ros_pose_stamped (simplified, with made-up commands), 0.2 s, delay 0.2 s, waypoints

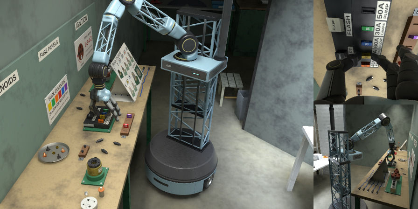R 703 -167 68, 0 0 -100, -48 88 0, 22, tips 0 -23 175, 30 94 177, 0 23 178, -30 95 176. Camera 1707 895 1003, -71 -48 -52, -57 82 2
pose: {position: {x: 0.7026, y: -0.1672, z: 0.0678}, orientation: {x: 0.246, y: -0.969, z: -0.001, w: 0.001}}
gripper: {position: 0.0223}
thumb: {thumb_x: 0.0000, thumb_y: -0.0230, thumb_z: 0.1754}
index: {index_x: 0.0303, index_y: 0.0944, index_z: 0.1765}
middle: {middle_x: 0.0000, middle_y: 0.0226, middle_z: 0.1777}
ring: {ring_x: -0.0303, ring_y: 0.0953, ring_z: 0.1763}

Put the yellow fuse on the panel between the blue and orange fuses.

pose: {position: {x: 0.7027, y: -0.1673, z: 0.0617}, orientation: {x: 0.247, y: -0.969, z: -0.001, w: 0.001}}
gripper: {position: 0.0079}
thumb: {thumb_x: 0.0000, thumb_y: -0.0015, thumb_z: 0.1667}
index: {index_x: 0.0303, index_y: 0.0943, index_z: 0.1766}
middle: {middle_x: 0.0000, middle_y: -0.0114, middle_z: 0.1617}
ring: {ring_x: -0.0303, ring_y: 0.0949, ring_z: 0.1765}
